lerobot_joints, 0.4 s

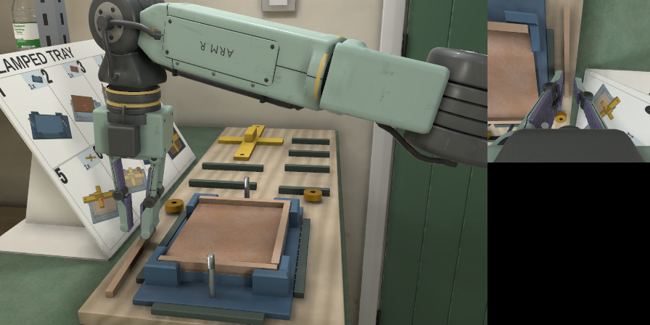R joints -23 102 84 61 83 97 68, 872 -101 61, 6 -2 -100, 95 -30 6, 18. Torso joints 585. Base. Camera 839 457 326, -18 -93 -33, -98 20 -2
{"j1.pos": -22.6, "j2.pos": 102.3, "j3.pos": 84.3, "j4.pos": 60.9, "j5.pos": 83.2, "j6.pos": 97.4, "j7.pos": 68.2, "grip.pos": 15, "t1.pos": 585.1, "forward.pos": 0.0, "left.pos": 0.0, "turn_left.pos": 0.0}

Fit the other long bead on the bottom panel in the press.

{"j1.pos": -18.6, "j2.pos": 102.8, "j3.pos": 85.2, "j4.pos": 55.7, "j5.pos": 82.0, "j6.pos": 101.3, "j7.pos": 69.3, "grip.pos": 15, "t1.pos": 585.2, "forward.pos": -0.2, "left.pos": 0.0, "turn_left.pos": 0.0}
